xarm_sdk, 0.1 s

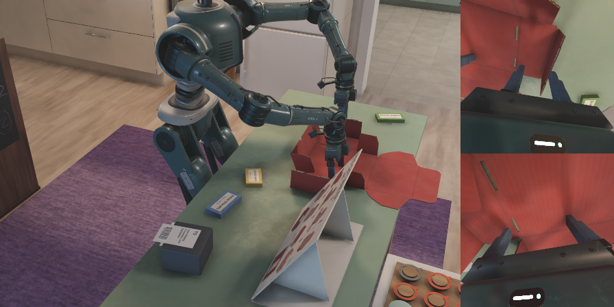R 558 -82 796, 15 0 -99, -1 100 0, 109. L 506 168 874, 9 -6 -99, -1 100 -6, 50. Base. Camera 843 -1603 1812, -35 77 -53, 91 42 0
right.set_servo_cartesian([558.0, -82.3, 796.0, 179.9, 8.8, -179.5])
right.set_gripper_position(846)
left.set_servo_cartesian([506.1, 167.7, 874.0, -176.7, 5.2, -178.9])
left.set_gripper_position(388)
base.move(0.0, 0.0, 0.0)

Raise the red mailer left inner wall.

right.set_servo_cartesian([556.8, -83.0, 780.1, 179.5, 8.1, -179.6])
right.set_gripper_position(848)
left.set_servo_cartesian([508.7, 135.5, 852.6, -175.3, 5.3, -179.1])
left.set_gripper_position(387)
